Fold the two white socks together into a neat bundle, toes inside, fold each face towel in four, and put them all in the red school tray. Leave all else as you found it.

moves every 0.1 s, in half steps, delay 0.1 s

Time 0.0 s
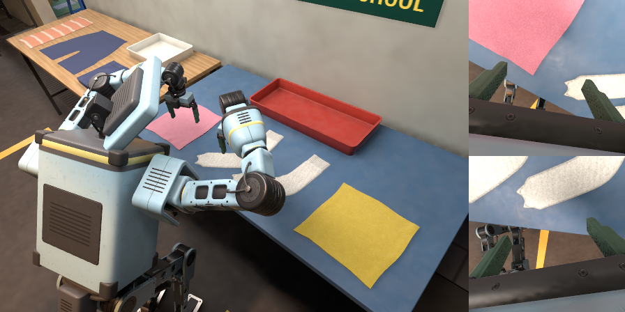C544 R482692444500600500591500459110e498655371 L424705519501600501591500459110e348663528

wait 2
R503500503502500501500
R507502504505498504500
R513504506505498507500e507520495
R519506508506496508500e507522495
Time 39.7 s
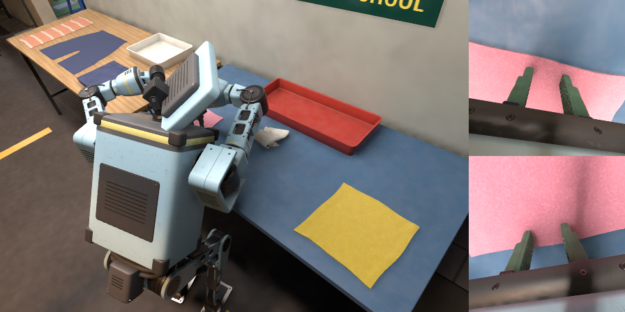C544 R432735534500600500569500573040e498676497 L389736575500600500569500573040e317689549

hold
R500508500500500500490 L499510502500500500490
R500506500499500502490 L498510499500500500490
R502506501498500499490 L498510499499500502490
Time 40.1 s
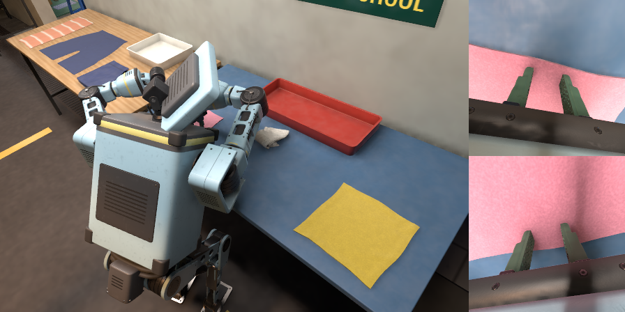C544 R432736534500600501569500573031e499677497 L389736575500600501569499573032e317689549

R502506501498500499490 L499510502497500500490
R502506501500500500490 L499510502497500500490
R502506501500500500490 L499510502499500502490
R502506501500500500491 L500510500500500500490
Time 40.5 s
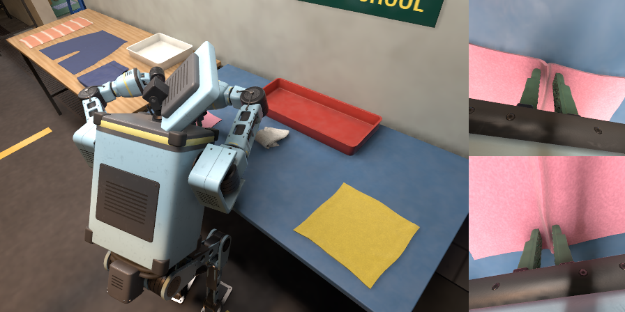C544 R432736534500600501569500572011e499677497 L389736575500600500569500572013e317689549

R502506501498500499494 L498510499500500500495
L498510499499500502495
hold
R500506500
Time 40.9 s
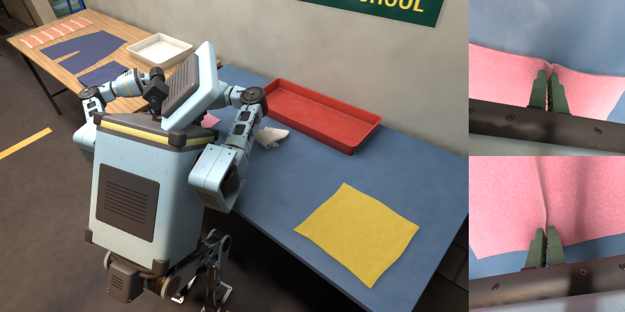C544 R432736534500600500569500572005e498677497 L389736575500600500569500573005e317689549

hold
R500506500500500500490 L499510502500500500490
hold
R500502500 L500506500
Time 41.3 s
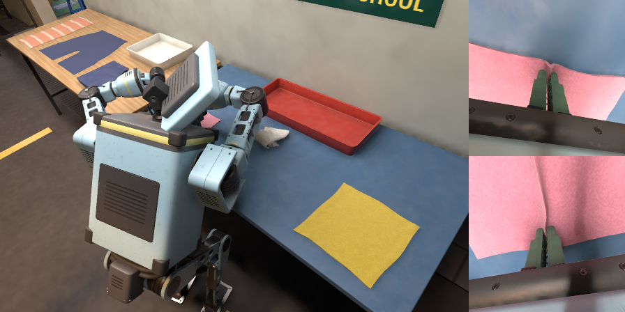C544 R432736534500600501569500572004e498677497 L389736575500600501569499572004e317689549

R501484498 L498488499e504488501
R501462496 L500464497e504476501
R502434494 L502434494
R503418490 L503416490
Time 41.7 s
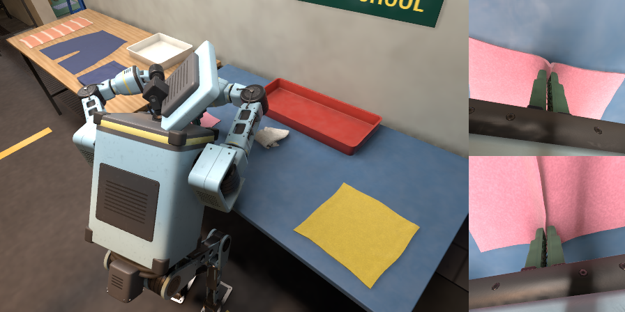C544 R432728534500600500569500573004e499672496 L390729574500600500569499573004e317685549

R506412484 L506412484
R508416475498502499500e507450482 L507416477499502502500
R511422462e514450478 L512420465
R511432454500502500500 L514430456500502500500e513452498
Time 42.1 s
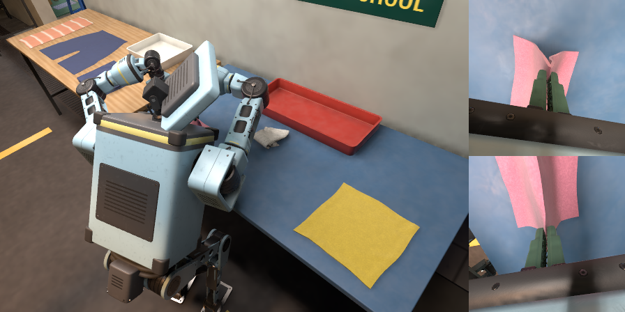C544 R434709528500600500569500572004e501662492 L391710569500600500569500572004e320678550

R510446458500502500500 L513446461500502500500e505454494
R508462470498502499500 L508464472e507476498
R505482485498502499500 L503484487e509494502
R501496496 Le503494500
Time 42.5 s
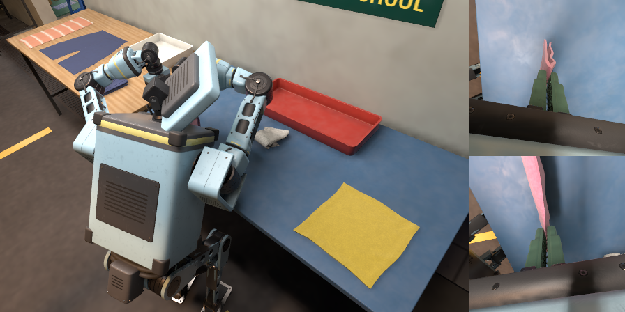C544 R435700521500600500570500571004e504657489 L393701562500600500570500571004e321671549

L500500500
L500498500500502500500
L500500500
hold
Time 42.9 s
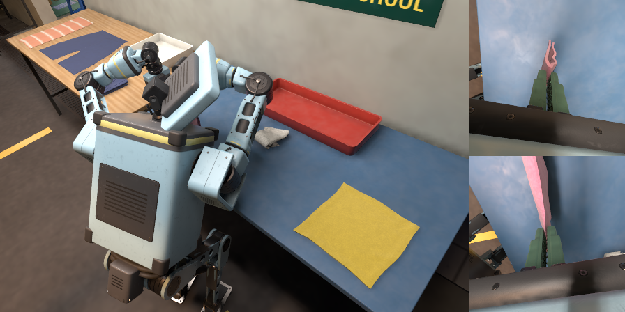C544 R435701521500600500570500571004e504657489 L393701562500600500571500571004e321671549

hold
hold
hold
R511514512495500506500 L511516512495500506500
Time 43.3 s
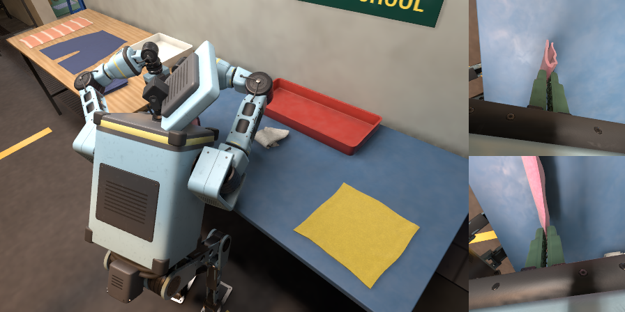C544 R435701521500600500570500571004e504657489 L393701562500600500571500571004e321671549

R524532524488500511500 L524534524488500511500e539496515
R538548535485500514500 L535548536484500515500e557494520
R540554540484500515500 L541552541484500518500e571494522
R540554540484500515500 L541554541487500515500e575496520
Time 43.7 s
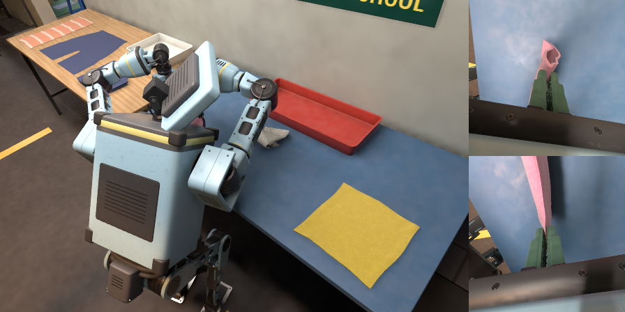C544 R442710528490599490570514570004e509668490 L400711569489599489570515570004e334670553

R541554541487500512500 L540554540490500512500e571502516
R541554541488500511500 L540554540490500512500e572504512
R539552541488500511500 L539552541490500512500e579506510
R540552540491500511500 L539550541491500511500
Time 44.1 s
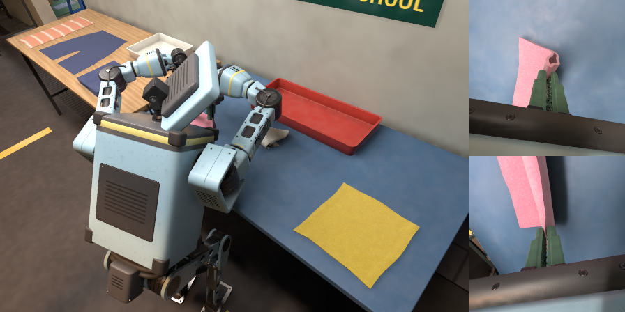C544 R451722537481596480567528568004e511678491 L409723578480596480568528568004e350671557

R538550538491500511500 L540550540489500509500
R532544533491502508500 L534544532491500508500
R525534527492502506500 L526534525495500506500
R512518513 L512516513499500504500
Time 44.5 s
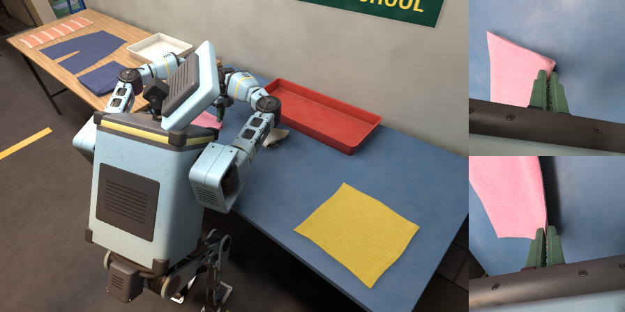C544 R459731544474593474566537566004e510686492 L417732586474593474566537566004e367677557

L505504504
L499500502
hold
hold
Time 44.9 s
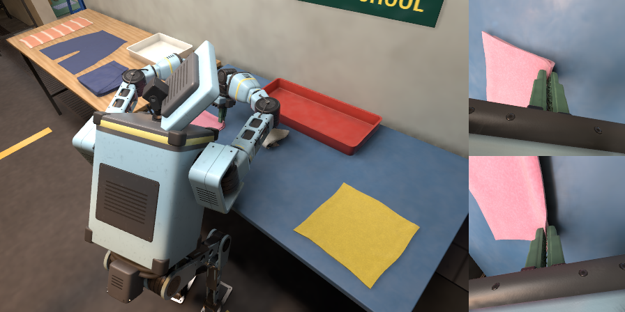C544 R459732545474593474566537566004e510686492 L417733586474593474565537566004e368678557

hold
R500498500500500500536 L500500500499500502536
hold
R500500500
hold
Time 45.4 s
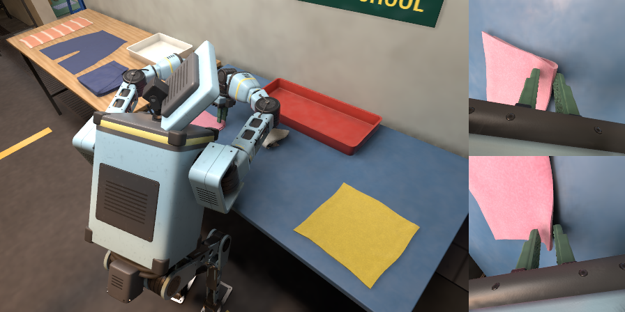C544 R459732545474593474566537566035e510686492 L417733586473593473565538566036e369678557

hold
hold
R502490501 L502488501
R508464507 L506464505e515474495
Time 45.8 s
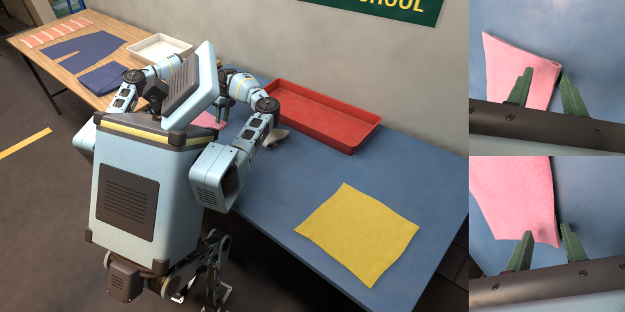C544 R459731545474593473566537566040e510686492 L417732587473593473565538566040e369678557

R520444504503496500500 L517444499501498498500e518458492
R546440489505490497500 L534438476505492497500e509458489
R569450472510484495500 L547450451508486497500e502464491
R585470457512480495500 L557472428510482495500e495470493
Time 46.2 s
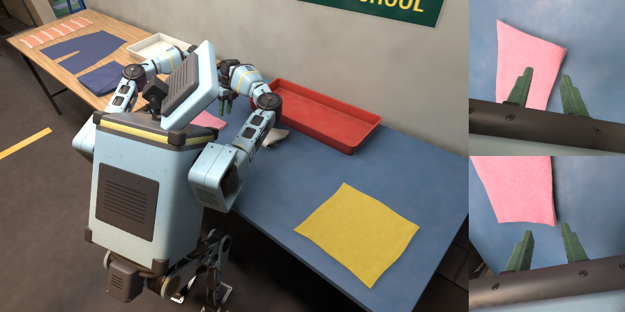C544 R468719542477594476561533572040e515679488 L424720582477594475562534571040e371669555

R591488446512476492500e575486438 L559488416511480494500
R592492445512474492500 L560492415512478492500
R591492446514476493500 L562494413512478492500
R592494445514476493500 L560496412511478494500
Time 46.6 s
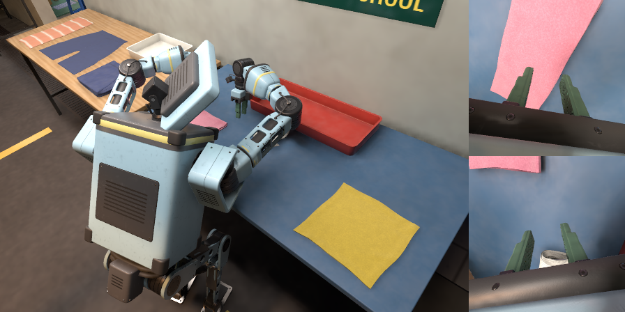C544 R488717530486598483549522585040e531678474 L437718563485597481551524583040e371664553

R592492445513476490500e558494420 L560494412511478494500
R591492446513476490500 L559492413512480492500
R591492446512474492500 L559492413514480493500
R591492446514474493500 L559492416512478495500
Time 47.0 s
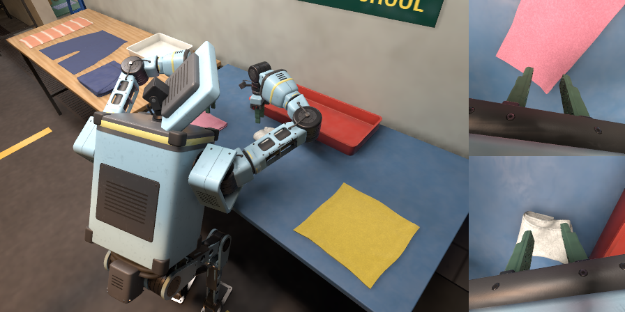C544 R509715518495600492532509594040e543678455 L451716544492599489538513592040e378659550

R586494450512478492500 L559496416511478494500
R568494461509482492500e523498430 L559494416512480492500
R545496473507488495500e513498451 L552494421511480494500
R520498489 L543494437508484494500
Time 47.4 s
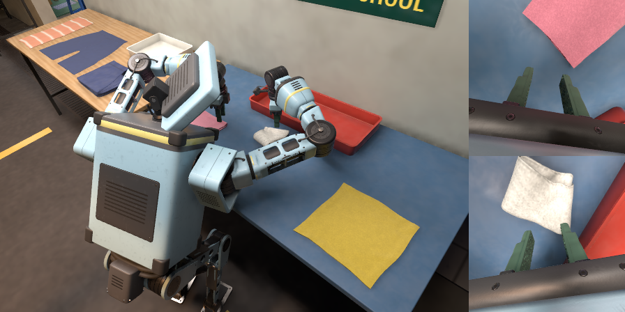C544 R524714509500600500519500598040e549679440 L463715525498600498523503597040e389653543

R504500498 L531498458505490497500
L513498482
hold
hold
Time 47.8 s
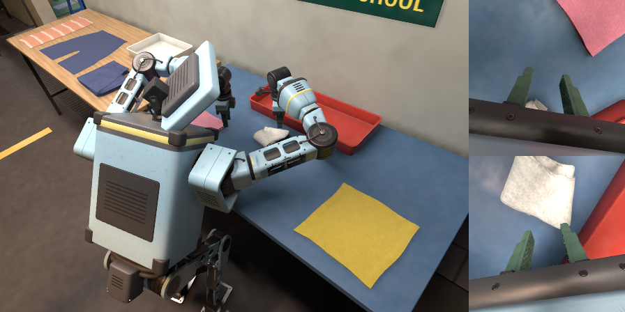C544 R524714509500600500519500598040e549679439 L467715519499600500519500598040e394652540

hold
B500499499
B500497495
B499492489
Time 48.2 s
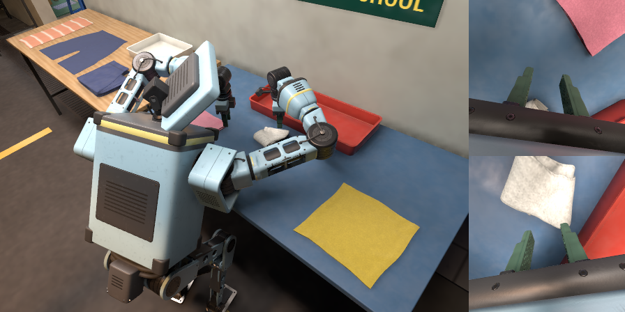C544 R525714508500600500519500598040e550679438 L468715519500600500519500598040e395652540

B499487482
B499483475
B499479469
B499476464
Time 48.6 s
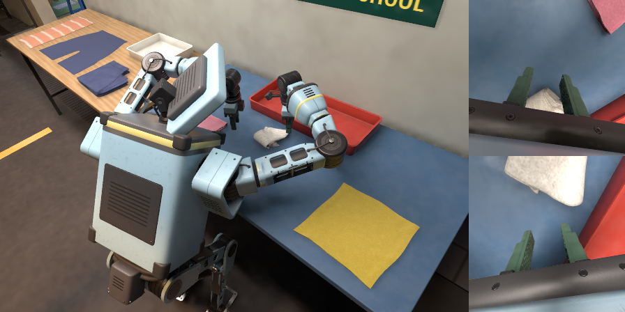C544 R537714495500600500527500596040e556679424 L481715510500600500527500596040e409652536

L501500498 B499473460
B498470456
B497467452
B497465449
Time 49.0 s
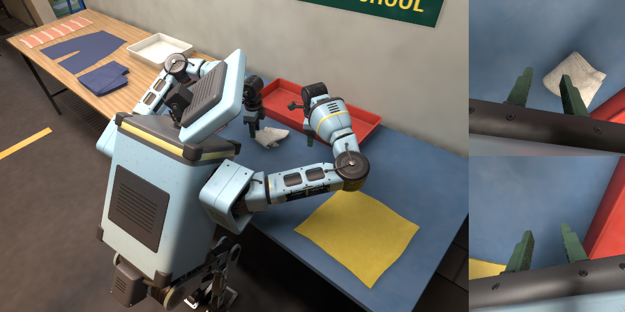C544 R556714470500600500539500592040e566679396 L503715492500600500539500592040e435652527

B497464448
B498463447
B498463446
B497464446
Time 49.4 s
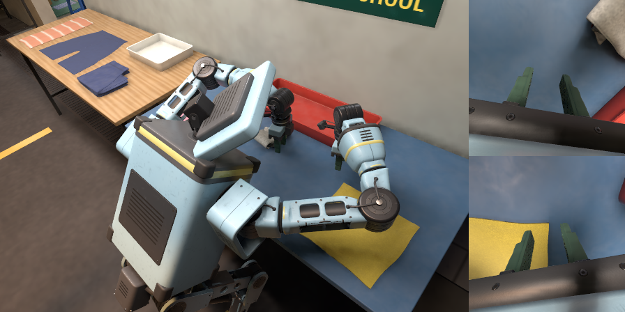C544 R575714435500600500554500584040e572679361 L526715466499600500554500584040e465652512

B497465448
B497467451
B498468454
B498471457
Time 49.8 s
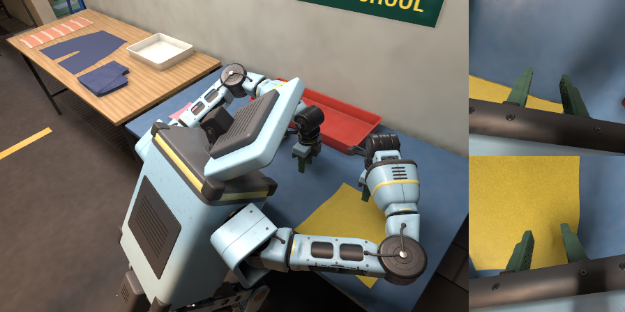C544 R587714400500600500566500575040e573679328 L543715438499600500566500575040e490652493

B498474461
B499477467
B499481473
B499485478
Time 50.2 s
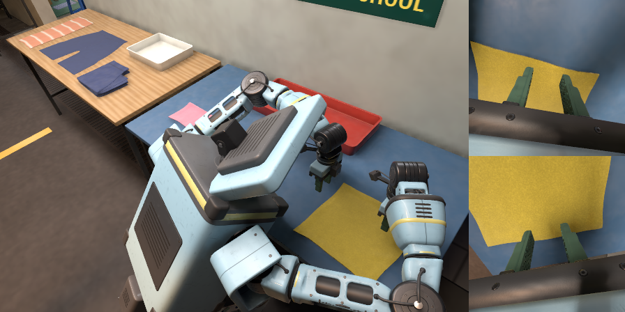C544 R592714376500600500574500568040e570679305 L552715418499600500574500568040e505652479

B500490485
B500495492
hold
hold
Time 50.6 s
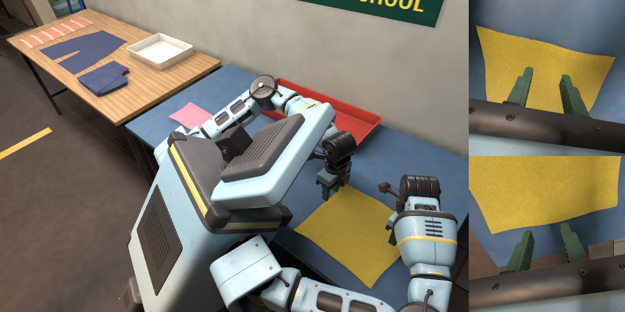C544 R593714369500600500576500565040e569679299 L554715412499600500576500565040e509652474

hold
hold
R500528500 L502528501
R499556502 L500556503
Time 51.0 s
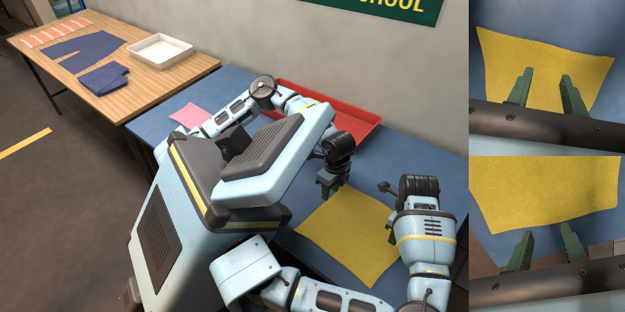C544 R592716369500600500576500565040e569680299 L554717413500600500576500565040e509653475

R500572500 L499572504500502500500
R498570499 L500570503
R497558500 L500558503
R499542502 L499542502
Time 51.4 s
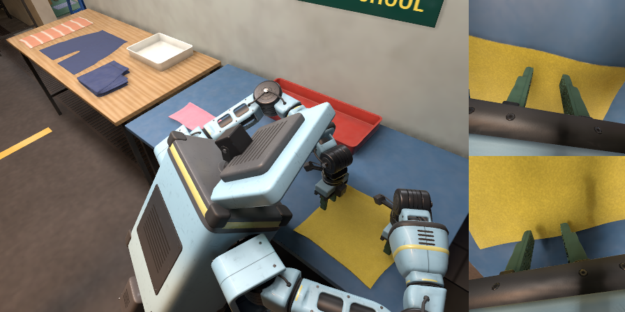C544 R592731369500600500576500565040e569686297 L555731413500600500576500565040e512660476

R500534500 L499534502
R500530500e498504496 L500530500
R500518500 L500520500
R500506500
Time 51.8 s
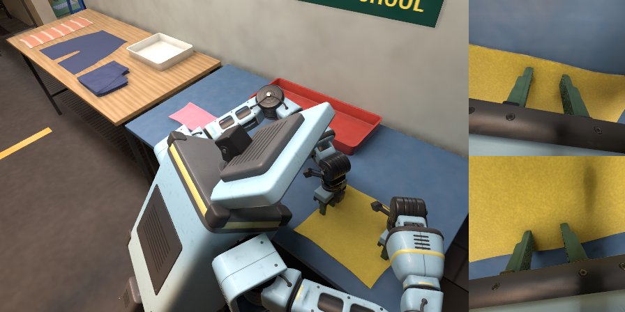C544 R592736369501600500576500565040e569687297 L554736414500600500576500565040e513663476

R500508500502502501490 L500510500500500500490
R500508500502502501490 L500510500500500500490
R500506500499500502490 L500510500499500502490
R501506498499500502490 L500510500500500503490
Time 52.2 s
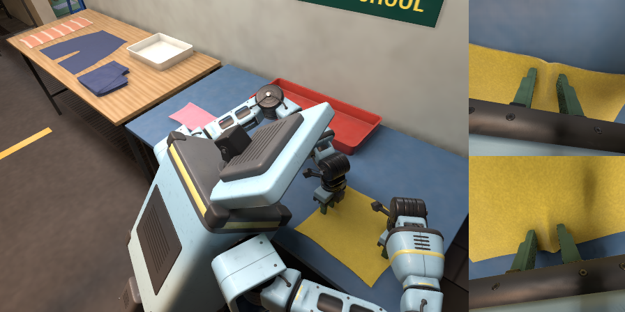C544 R592736369500600500576500565027e569687297 L554737413501600500576500565024e513663476

R503508500500500500490 L499510502502500501490
R501508498500500500490 L499510502500500500490
R500506500500500500492 L499510502499500502493
R500506500500500500495 L499510502500500503494
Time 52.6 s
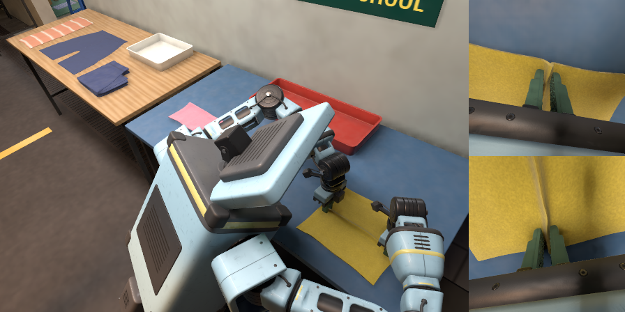C544 R592736369500600500576500565008e569688297 L554737413501600500576500565006e513663476

hold
hold
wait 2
R501508498499500502490 L499510502500500500490
hold
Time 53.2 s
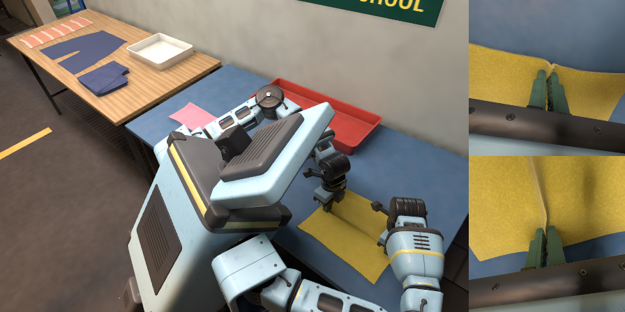C544 R592736369501600501576499565004e569688297 L554737413500600500576500565004e513663476

hold
hold
R498494499 L499498502
R497474500 L496476502e493480499
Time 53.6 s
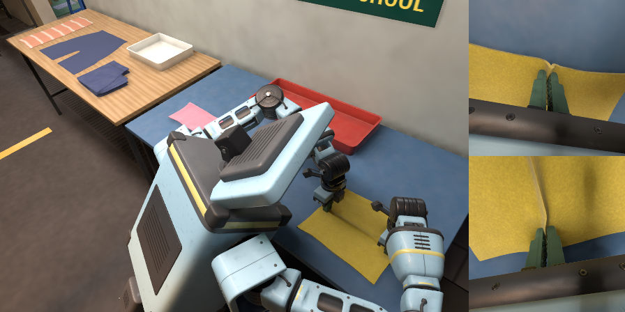C544 R592736369500600500576500565004e569687297 L554736413501600500576500565004e513662476

R497446503 L493446502
R495420503 L490420502
R488412508 L485412505
R481412513500498500500e504458517 L475412508502498501500
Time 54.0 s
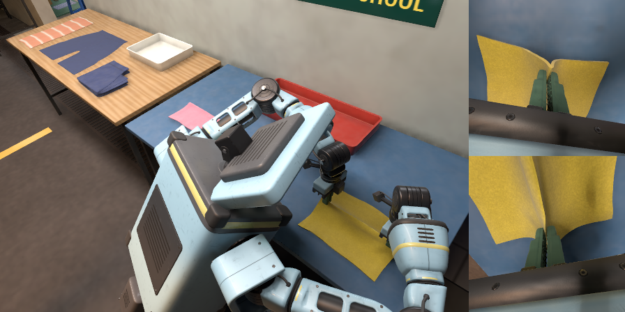C544 R590720370500600500576500565004e569682299 L552721414501600500576500565004e509654477

R472418518500494500500 L462418510502494501500e476474522
R463428521500490500500 L451428511500490500500e477492536
R464442524497490500500e502458523 L451442514499490502500e481500534
R469456521498492499500e498456517 L460456513500492503500e483492523
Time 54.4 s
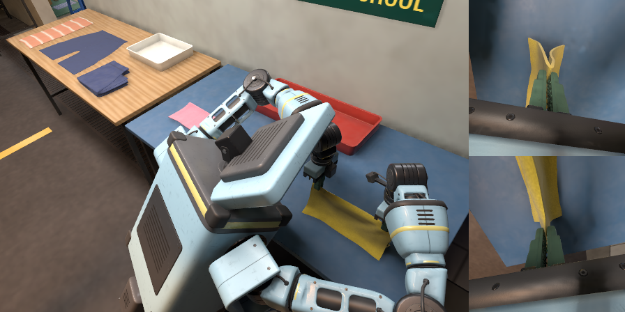C544 R583704375500600500572500569004e570673303 L543705416501600500572500569004e504650484

R480474511500494500500e498474509 L474474509502494501500e488490511
R492490503 L490490502
hold
hold
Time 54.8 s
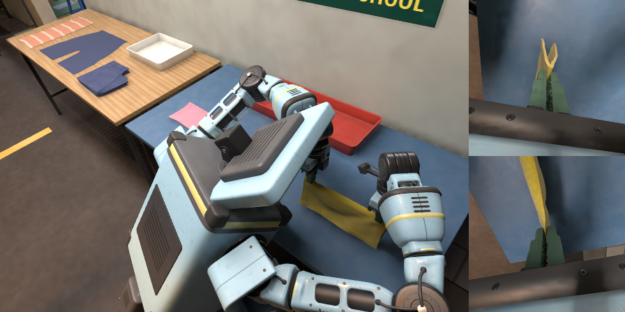C544 R580701376500600500570500571004e570669305 L539701417500600500571500571004e502649485

L500500500
hold
R503502503499500502500 L502502501499500502500
R514516512495500506500 L511516512495500506500
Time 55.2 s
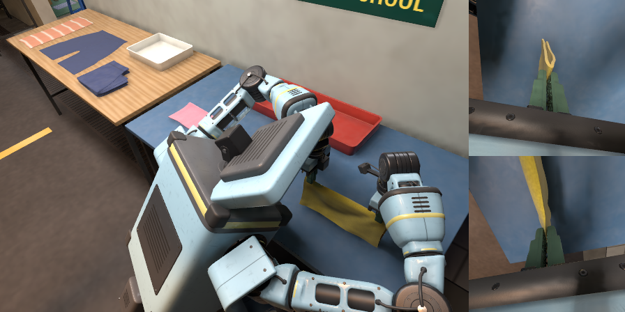C544 R581701376500600500571500571004e570669305 L539701417500600500571500571004e502649485

R523534522489500509500 L523532525491498511500
R534548534485500514500e516494556 L535548536485498514500
R540554542484498515500e517494570 L540554540483500517500
R540554542485498514500e516498577 L541554541484500515500
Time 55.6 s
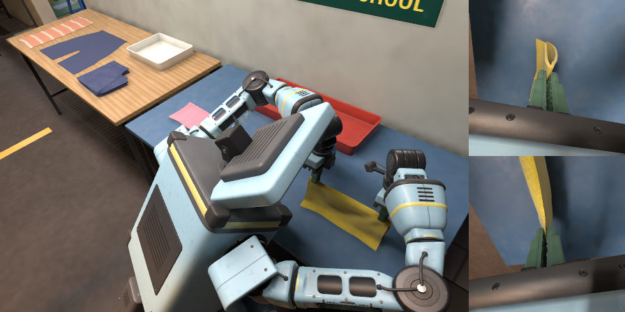C544 R588710384489599490570515570004e573670317 L546711424489599490570515570004e504660491

R540556540485500511500e513504577 L541554541487500512500
R541552538488500511500e510512574 L540552540488500511500
R540552540489500509500 L539552541488498511500
R539554541489500509500 L539554541488498511500
